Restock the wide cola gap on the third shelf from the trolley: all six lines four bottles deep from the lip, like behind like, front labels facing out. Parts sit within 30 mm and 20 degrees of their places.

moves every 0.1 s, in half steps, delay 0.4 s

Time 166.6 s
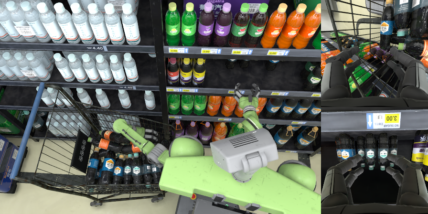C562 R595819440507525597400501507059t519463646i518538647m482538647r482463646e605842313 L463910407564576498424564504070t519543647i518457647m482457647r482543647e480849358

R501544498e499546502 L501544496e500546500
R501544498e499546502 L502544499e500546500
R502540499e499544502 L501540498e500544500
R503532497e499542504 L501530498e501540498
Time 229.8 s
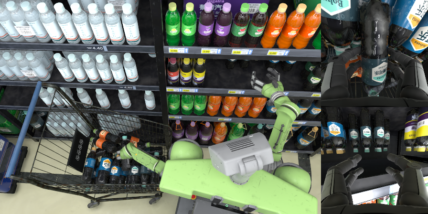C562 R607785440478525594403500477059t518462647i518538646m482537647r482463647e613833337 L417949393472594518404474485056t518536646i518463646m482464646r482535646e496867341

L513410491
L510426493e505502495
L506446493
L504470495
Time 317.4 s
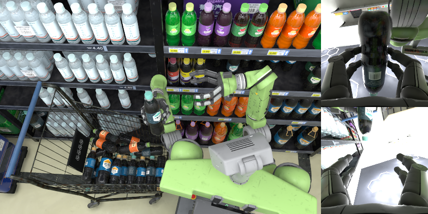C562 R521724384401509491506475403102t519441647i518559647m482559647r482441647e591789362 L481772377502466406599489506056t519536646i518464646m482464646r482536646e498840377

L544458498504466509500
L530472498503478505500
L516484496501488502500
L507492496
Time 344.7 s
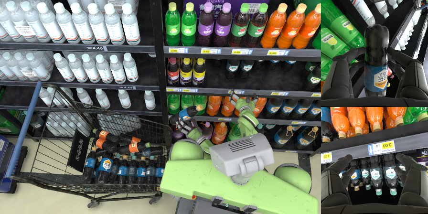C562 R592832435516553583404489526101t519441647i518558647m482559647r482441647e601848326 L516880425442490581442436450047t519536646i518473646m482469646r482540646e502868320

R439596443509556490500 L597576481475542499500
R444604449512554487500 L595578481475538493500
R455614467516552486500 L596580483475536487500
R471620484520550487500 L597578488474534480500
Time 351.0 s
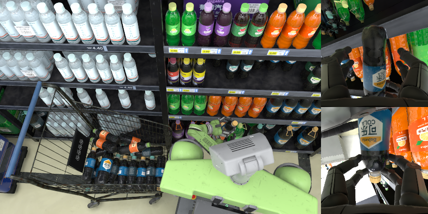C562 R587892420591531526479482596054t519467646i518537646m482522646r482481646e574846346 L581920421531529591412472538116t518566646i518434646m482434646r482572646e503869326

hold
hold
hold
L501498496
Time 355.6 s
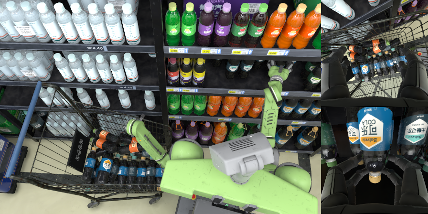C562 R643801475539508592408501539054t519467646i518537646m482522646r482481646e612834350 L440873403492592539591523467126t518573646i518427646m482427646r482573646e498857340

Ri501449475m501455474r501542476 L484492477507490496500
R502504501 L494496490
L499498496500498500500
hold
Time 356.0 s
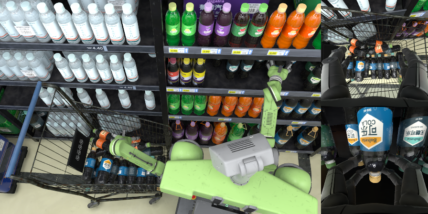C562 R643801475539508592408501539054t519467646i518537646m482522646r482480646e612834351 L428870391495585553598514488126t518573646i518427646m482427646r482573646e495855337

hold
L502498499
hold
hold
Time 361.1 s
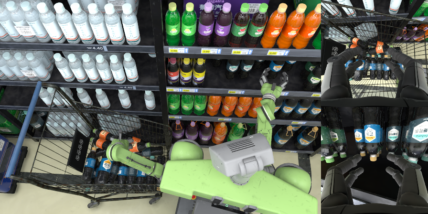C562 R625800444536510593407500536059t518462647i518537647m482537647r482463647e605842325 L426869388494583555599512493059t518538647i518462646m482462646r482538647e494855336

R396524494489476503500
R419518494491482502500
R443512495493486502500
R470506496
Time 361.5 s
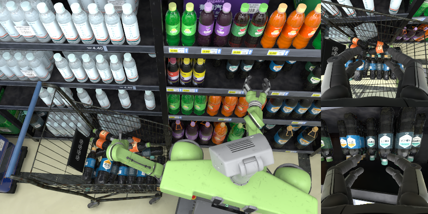C562 R600805441519519596402500520059t518462647i518537647m482537647r482463647e602842323 L426869388494583555599512493059t518538647i518462646m482462646r482538647e494855336

R488502497498496501500
hold
hold
hold
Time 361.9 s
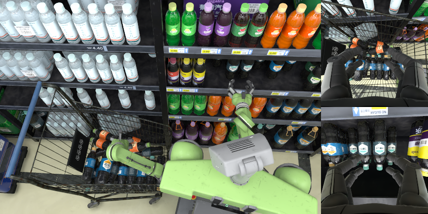C562 R584809441508525597400500508059t518462647i518537647m482537647r482463647e600841323 L426869388494583555599512493059t518538647i518462646m482462646r482538647e494855336

B500502500
B499511499
B497524498
B496535498
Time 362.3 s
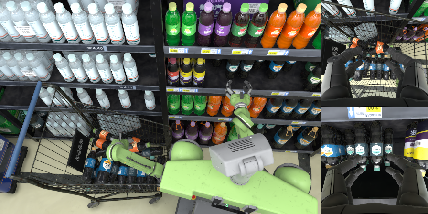C562 R583809440507525596400500507059t518462647i518537647m482537647r482463647e600841323 L426869388494583555599512493059t518538647i518462646m482462646r482538647e494855336

B496537498
B497528499
B498514499
hold
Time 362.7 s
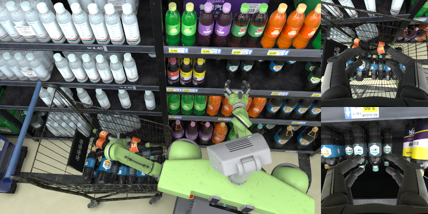C562 R577810441507525596400499507059t518462647i518537647m482537647r482463647e592841324 L419868390493583555599513493059t518538647i518462646m482462646r482538647e486855338

hold
hold
hold
hold
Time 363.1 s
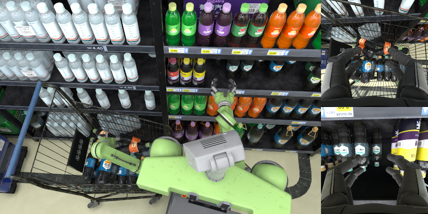C562 R565809443508526596400501508059t518462647i518537647m482537647r482463647e584841325 L408871392495583555599511492059t518538647i518462646m482462646r482538647e478855339

hold
hold
hold
hold
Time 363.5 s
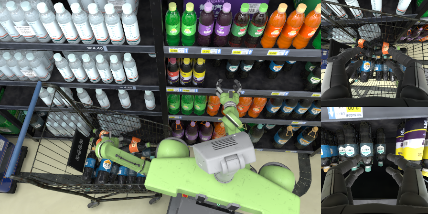C562 R570809442507525596400499508059t518462647i518537647m482537647r482463647e585841325 L412869391494583555599512492059t518538647i518462646m482462646r482538647e479855339

hold
L502520501501502496500
L503544503502502492500
L509570505501502490500
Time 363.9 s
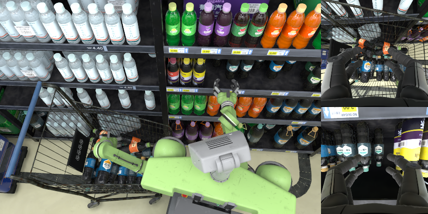C562 R568809443508525596400500508059t518462647i518537647m482537647r482463647e584841325 L410869392494583555599512492059t518538647i518462646m482462646r482538647e478855339

L515590506501502488500
L520608510501504490500
L523618508502502492500
L525624507504502493500
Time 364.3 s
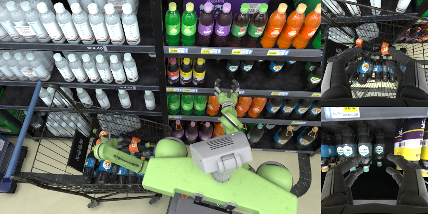C562 R568809443507525596400500508059t518462647i518537647m482537647r482463647e584841325 L411875392498583556599508491059t518538647i518462646m482462646r482538647e479856339

L528626503506502493500
L531624502505500497500
L533622501506496500500
L536608497
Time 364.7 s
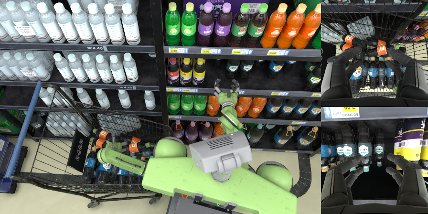C562 R568809443507525596400500508059t518462647i518537647m482537647r482463647e584841325 L415899395506582557599501489059t518538647i518462646m482462646r482538647e483861338

L538592496503496503500
L534568497503496503500
L526546497503496503500
L513522497501496502500
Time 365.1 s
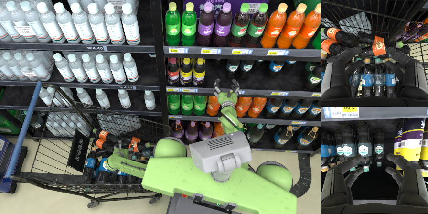C562 R568809443507525596400500508059t518462647i518537647m482537647r482463647e584841325 L423927395508580560599498490059t518538647i518462646m482462646r482538647e491867336

L507508498
hold
hold
hold
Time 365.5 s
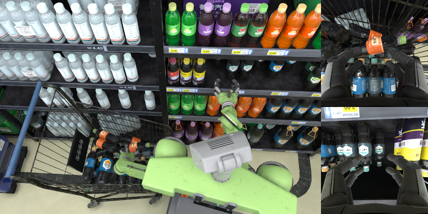C562 R568809443507525596400500508059t518462647i518537647m482537647r482463647e584841325 L428938395506579561600499492059t518538647i518462646m482462646r482538647e495868334

hold
L499514496498500499500t500497500i500503500m500503500r500497500
L498534493497500497500t500492500i500508500m500508500r500492500
L495554488493500494500t500488500i500512500m500512500r500488500
L493566486491500494500t500496500i500503500m500504500r500496500
L495568486491500494500t500490498i500514497m500514497r500486497
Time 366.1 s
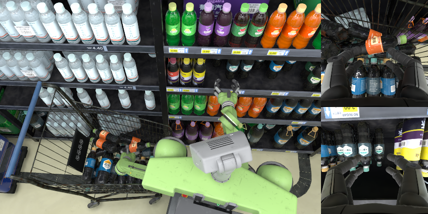C562 R568809443507525596400500508059t518462647i518537647m482537647r482463647e584841325 L428939395505579561600500492059t518538647i518462646m482462646r482538647e495868334

L497562489493500496500t500497500i500502500m500502500r500498500
L499552496t500499500i500501500m500501500r500499500
L501542504498498499500t500488496i500517495m500517495r500483494
L502536509t500500501i500500501m500500501r500500501
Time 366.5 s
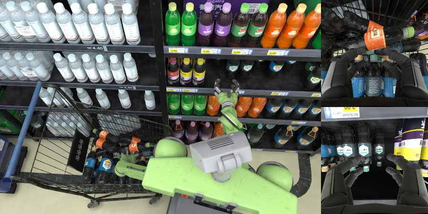C562 R568809443507525596400500508059t518462647i518537647m482537647r482463647e584841325 L427949393508581558600496492041t518528647i518471646m482471646r482529647e490868336

L504534509t500494499i500508499m500508499r500492499
L504528509t500506502i500492503m500492503r500508503
L502524507r500507502
L503526505m500493501r500507502
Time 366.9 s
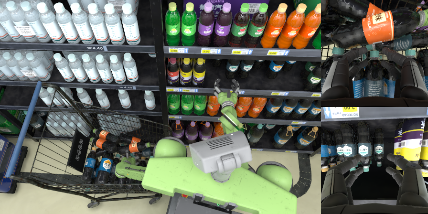C562 R568809443507525596400500508059t518462647i518537647m482537647r482463647e584841325 L427961393510582556599493493027t518522645i518479645m482479645r482521645e483868338

L503524503r500505502
L501516502r500501501
L504514501t500503501m500491502r500499500
L504514501499500498500m500489503
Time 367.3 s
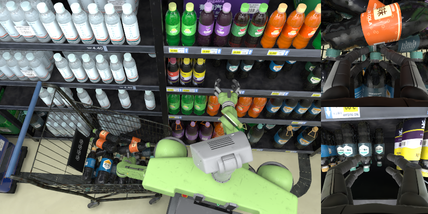C562 R569809442507525596400499508059t518462647i518537647m482537647r482463647e584841325 L427966395509583556600493493028t518523646i518479646m482478646r482523645e478868340

Lt500505502m500488503
Lm500487503
Lt500502502i500503500m500493502r500496500
L503522503500500494500t500495502i500509500m500496502r500491500
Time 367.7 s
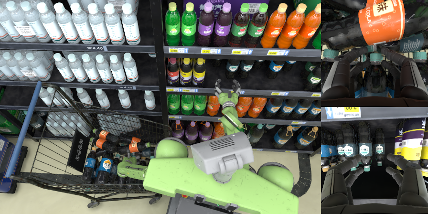C562 R569809442507525596400499508059t518462647i518537647m482537647r482463647e584841325 L427968395508583556600495493029t519522645i518476647m482482645r482526647e477868341

L505528504t500491501i500512500m500496501r500494500
L505526504500500494500t500497502i500505500m500498501r500497499
L508524502t500500499i500510495m500509497r500485494
Lt500490493i500524486m500524488r500468485
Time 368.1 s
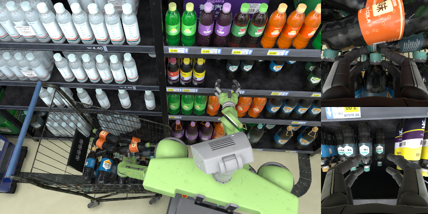C562 R569809442507525596400499508059t518462647i518537647m482537647r482463647e584841325 L427968395509583555600494493022t519518645i518479647m482483645r482524647e476868341

L509520498t500480486i500536475m500537476r500454473
Lt500480487i500530478m500539473r500453470
Lt500486492i500520488m500532481r500459478
Lt500493496i500511494m500524487r500467485
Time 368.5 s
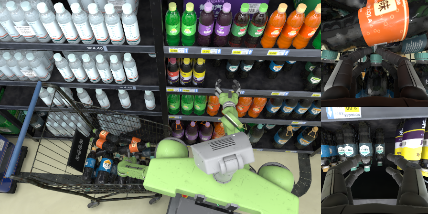C562 R569809442507525596400499508059t518462647i518537647m482537647r482463647e584841325 L427970396508583555600495493004t519510644i518490644m482487645r482522646e475867342

L507512496t500500499i500502499m500516493r500476491
L506500493t500506502i500493503m500507498r500485496
L507486489t500512503i500484505m500498501r500495499
L503474488t500510503i500486505
L501462488t500495498i500508496m500519492r500478491
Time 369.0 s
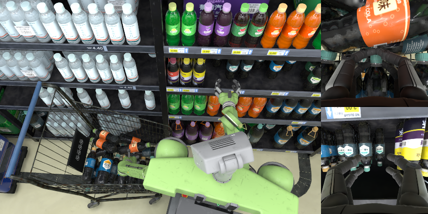C562 R569809442507525596400499508059t518462647i518537647m482537647r482463647e584841325 L427970396508584554600495493000t519509642i518498640m482487644r482522646e476867342

L501456488t500477489i500531482m500537479r500462479
L503456488t500472484i500537474m500542471r500457472
L501460490t500479488i500527481m500531478r500469479
L498460493t500484492i500519489m500524485r500476486
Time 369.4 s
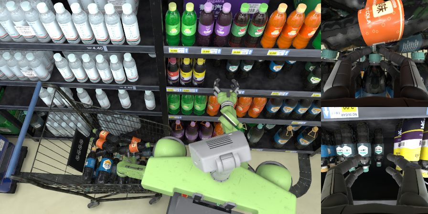C562 R567809443508526596400500508059t518462647i518537647m482537647r482463647e584841325 L427966395511583555599492493014t519517644i518487644m482485645r482517645e479868340

R498500499 L498460491t500513506i500485509m500489507r500511507
L499454487t500510505i500488508m500491506r500508506
L498446485t500507504
L500438485i500496502r500502501
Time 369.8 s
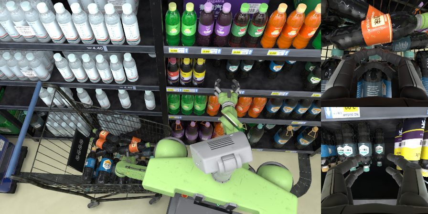C562 R568809442507525596400499508059t518462647i518537647m482537647r482463647e584841325 L427958393511583555599492493000t519508641i518498638m482496640r482505640e484868338

L500436484t500499500i500500501m500500501
L498436483t500497500i500501500m500501500r500499500e519500493
L498436485e516500496
L498440491t500497501i500501500e511498497
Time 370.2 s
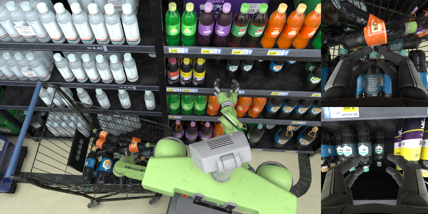C562 R568809443508525596400500508059t518462647i518537647m482537647r482463647e584841325 L427948391511583555599492493014t519517646i518487646m482488646r482513646e488868336

L502458517t499501500i500501499m500501499e502496501
L503476542t499488495i500519491m500519491r500482492e493498504
L505492559t500498500i500501500m500501500r500499500e488498507
L505498564t500493498i500509497m500508497r500492497e485500508
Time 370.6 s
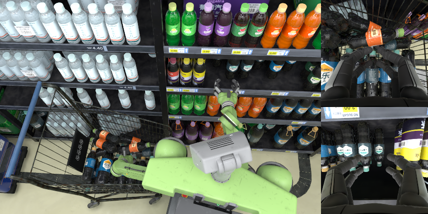C562 R568809443508525596400500508059t518462647i518537647m482537647r482463647e584841326 L426933388511583555599492493010t519514647i518488647m482488647r482512646e493867335

L505502564t500491496i500511495m500513494r500487494
L505502564t500502501i500495502m500496502r500503502
L505500564r500505502
L508500562m500495502
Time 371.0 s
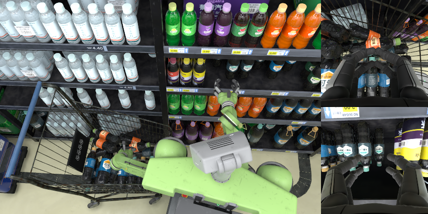C562 R568809443507525596400500508059t518462647i518537647m482537647r482463647e584841326 L427931397511583555599492493000t518509645i518494644m482493645r482508645e492867335

L506500562r500502501
L505502557
L504508545
L505512528
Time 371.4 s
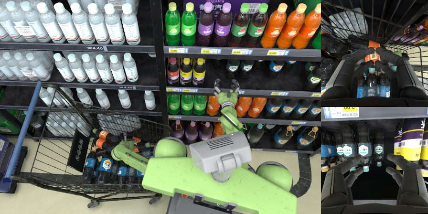C562 R568809443507525596400500508059t518462647i518537647m482537647r482463647e584841326 L428931411511583555599491493003t518510646i518491646m482491646r482510646e488867338

L503506513
L501500502
hold
hold
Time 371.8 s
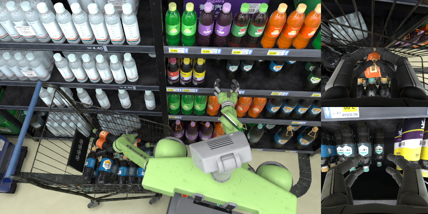C562 R568809443507525596400500508059t518462647i518537647m482537647r482463647e584841326 L429933422511583555599491493005t518511646i518490646m482489646r482511647e484866343

Lt500503500i500497500m500497500r500503499
Lt500509500i500491500m500491500r500509499
Lt500514500i500486500m500486500r500514500
Lt500516500i500483500m500483500r500517500
Lt500517500i500482500m500482500r500518500
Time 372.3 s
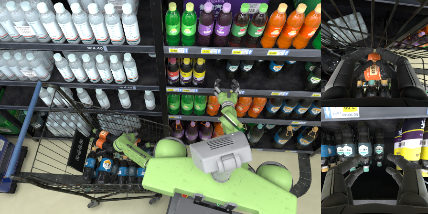C562 R568809443507525596400500508059t518462647i518537647m482537647r482463647e584841326 L429934423511583555599492493006t518511646i518489646m482489647r482511647e483866344

Lt500517500i500481500m500482500r500518500
Lt500516500i500483500m500483500r500517500
hold
hold
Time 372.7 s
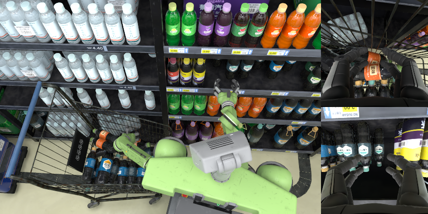C562 R568809443507525596400500508059t518462647i518537647m482537647r482463647e584841326 L429934423511583555599492493043t518530646i518471646m482471647r482529646e483866344

hold
hold
hold
hold
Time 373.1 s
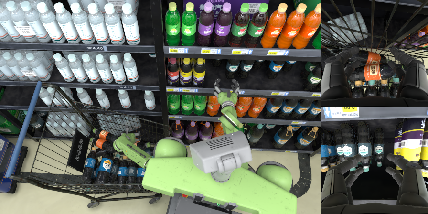C562 R568809443507525596400500508059t518462647i518537647m482537647r482463647e584841326 L429934423511583555599492493074t518545647i518456647m482455647r482545646e483866344

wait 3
L501496498
L500482494
L499466487
L498456485
L498452485
L498446479
L498444468499500498500
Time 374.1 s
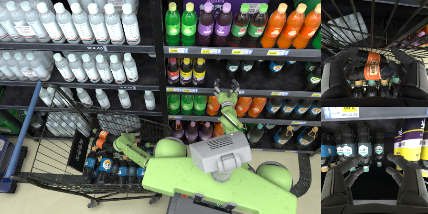C562 R568809443507525596400500508059t518462647i518537647m482537647r482463647e584841326 L429932423511583555599492493075t518546646i518455646m482454647r482546646e483866343

L499458442493500494500
L501476421490502491500
L500490425492502492500
L500496446493500494500
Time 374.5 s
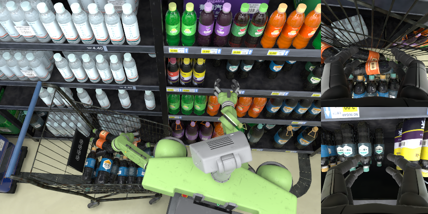C562 R568809443508525596400500508059t518462647i518537647m482537647r482463647e584841326 L428921419511583555599492493075t518546646i518455646m482454647r482546646e486865341

L500498469
hold
L501500496
hold
